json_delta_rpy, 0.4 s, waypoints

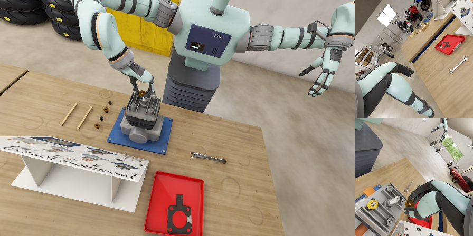R 511 -204 279, 0 -1 -100, 0 100 -1, 15, tips 13 26 104, 20 54 105, 5 52 106. L 392 329 397, 0 0 -100, -100 0 0, 81, tips 13 10 103, 18 -89 104, 3 -90 105. Base. Camera 871 -115 665, -60 8 -79, -14 97 20

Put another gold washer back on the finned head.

{"right": {"position": {"x": 6.1, "y": 37.7, "z": -30.8}, "rotation": {"roll": 0.5, "pitch": -0.3, "yaw": -0.1}, "grip": 0.02, "thumb": {"thumb_x": 0.6, "thumb_y": 7.4, "thumb_z": -1.9}, "index": {"index_x": -0.1, "index_y": -2.9, "index_z": 0.0}, "middle": {"middle_x": -0.1, "middle_y": -3.8, "middle_z": -1.3}}, "left": {"position": {"x": -0.2, "y": 0.5, "z": -0.1}}, "base": {"forward": 0.5, "left": 0.2, "turn_left": 0.0}}
